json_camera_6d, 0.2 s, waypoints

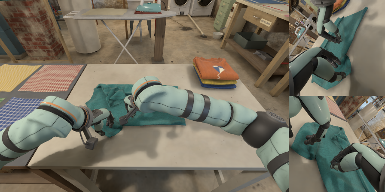R -46 70 502, 0 72 69, -50 -60 62, 0, tips 13 36 105, 18 44 105, 3 41 105. L -131 113 460, 0 72 70, -42 63 -65, 22, tips 13 -22 105, 18 -56 105, 3 -57 105. Base. Head 0 28. Camera 451, 0 -72 -70
{"right": {"position": [-0.046, 0.070, 0.502], "rotation": [-0.866, 0.345, -0.362, -0.500, -0.603, 0.621], "gripper": 0.000, "thumb": [0.013, 0.036, 0.105], "index": [0.018, 0.044, 0.105], "middle": [0.003, 0.041, 0.105]}, "left": {"position": [-0.131, 0.113, 0.460], "rotation": [0.907, 0.295, -0.301, -0.422, 0.633, -0.650], "gripper": 0.022, "thumb": [0.013, -0.022, 0.105], "index": [0.018, -0.056, 0.105], "middle": [0.003, -0.057, 0.105]}, "base": [0.000, 0.000, 0.000], "head": [0.000, 0.497]}

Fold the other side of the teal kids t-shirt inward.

{"right": {"position": [-0.048, 0.076, 0.506], "rotation": [-0.866, 0.345, -0.362, -0.500, -0.603, 0.622], "gripper": 0.000, "thumb": [0.014, 0.040, 0.103], "index": [0.018, 0.042, 0.105], "middle": [0.003, 0.040, 0.105]}, "left": {"position": [-0.134, 0.116, 0.465], "rotation": [0.907, 0.295, -0.301, -0.421, 0.633, -0.650], "gripper": 0.022, "thumb": [0.012, -0.022, 0.105], "index": [0.018, -0.056, 0.105], "middle": [0.003, -0.057, 0.105]}, "base": [0.000, 0.000, 0.000], "head": [0.000, 0.497]}
